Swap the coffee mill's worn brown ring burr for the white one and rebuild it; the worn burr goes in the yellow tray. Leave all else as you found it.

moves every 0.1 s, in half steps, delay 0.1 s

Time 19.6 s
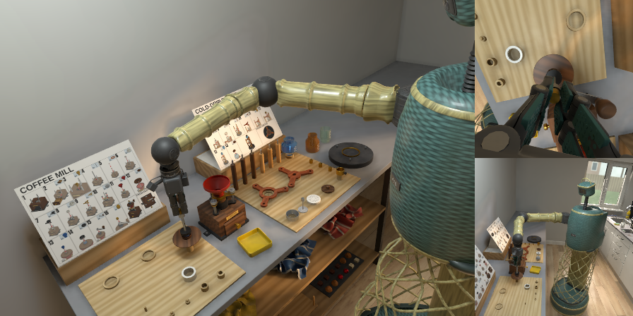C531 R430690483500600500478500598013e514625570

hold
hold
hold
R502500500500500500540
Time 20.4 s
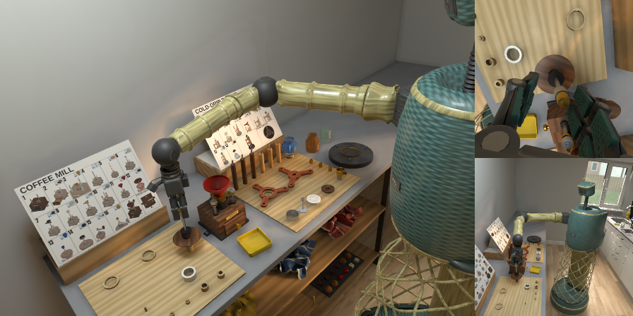C531 R430691484500600500478500598057e514625570

R502500500500500502540
R502500500500500502522
hold
R500498498
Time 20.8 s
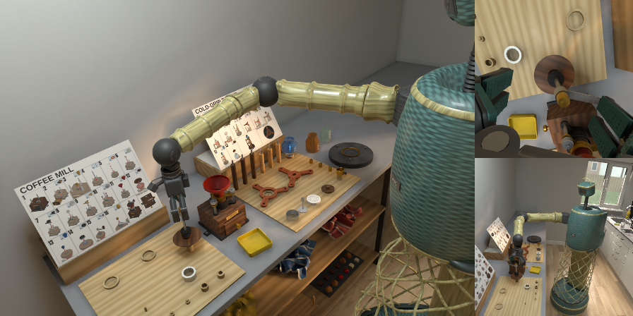C531 R430691484499600500478500598112e514625570

hold
R500488500500504500500
R502472500500510500500
R511454511500522500500e507482513
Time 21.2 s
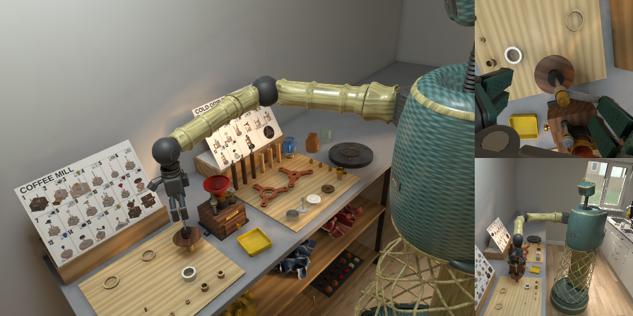C531 R430689484499600500480500598111e514625570

R529444531500536500500e522480538
R548452557500544500500e537480560
R565474578500546500500e553486581
R572494587500544498500e562498588
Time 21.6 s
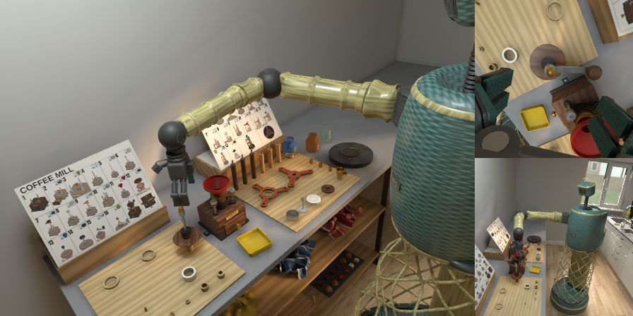C531 R438679492499600501507500600111e519620578

R574500591498544498500e570500591
R574504587500540498500e571502585
R569504581500534498500e568504573
R555508565500530498500e556506556
